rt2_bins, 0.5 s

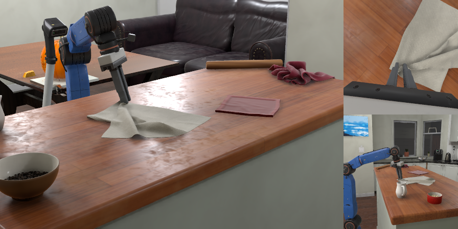R 527 -489 1086, 26 -6 -96, -22 -98 0, 16. Camera 749 -2117 1568, -4 95 -31, 100 3 -1

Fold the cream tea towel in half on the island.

0 128 124 147 129 127 126 218
